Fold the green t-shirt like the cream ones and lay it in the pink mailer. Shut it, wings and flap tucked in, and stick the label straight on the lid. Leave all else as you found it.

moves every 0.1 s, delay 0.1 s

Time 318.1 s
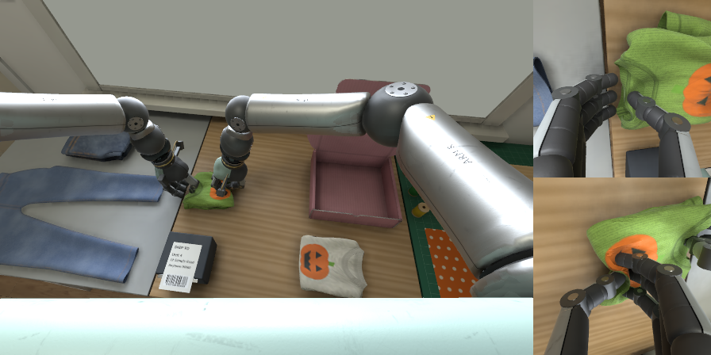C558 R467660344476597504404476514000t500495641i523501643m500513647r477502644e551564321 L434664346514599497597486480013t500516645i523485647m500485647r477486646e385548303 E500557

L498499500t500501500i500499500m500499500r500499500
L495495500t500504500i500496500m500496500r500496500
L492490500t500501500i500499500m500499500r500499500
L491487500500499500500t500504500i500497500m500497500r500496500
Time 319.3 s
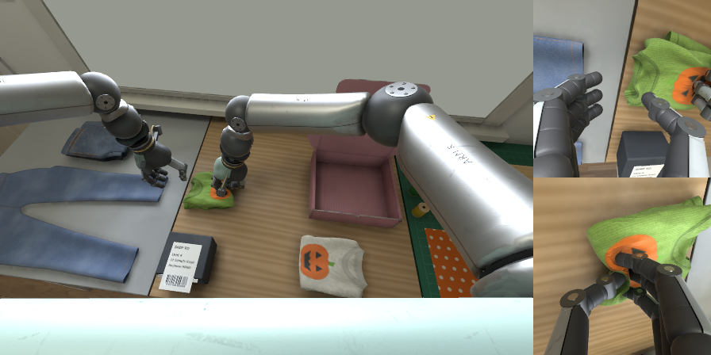C558 R467660344476597504404476514000t500495641i523501643m500513647r477502644e551564321 L427648347514599501599486500049t500534645i523468647m500468647r477468647e377541296 E500557

L499481500500492501500
L500482500500493500500e499491498
L500485498500494500500
L501489499500496500500
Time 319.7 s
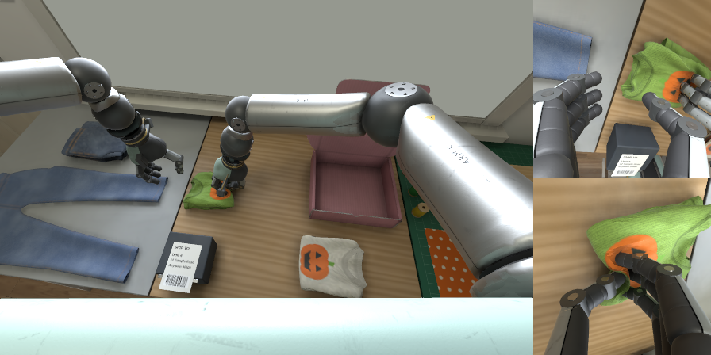C558 R467660344476597503404476514000t500495641i523501643m500513647r477502644e551564321 L426640347514599502598486512050t500535645i523467647m500467647r477467647e375539293 E500557

hold
hold
hold
R503493499
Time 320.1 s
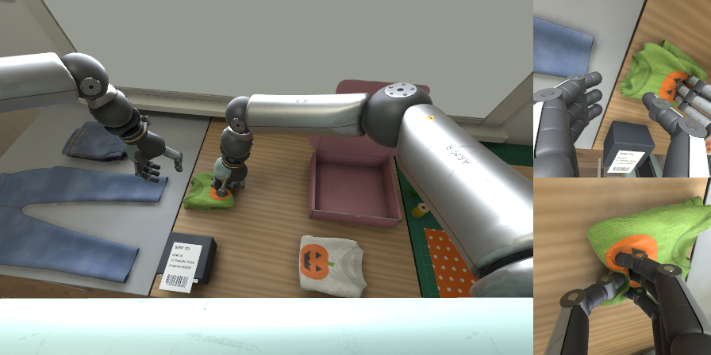C558 R467660344476597504404476514000t500495641i523501643m500513647r477502644e551564321 L426639348514599502598486514050t500535645i523467647m500467647r477467647e375537293 E500557

R505487499
R506484499
R507484499
R507483500
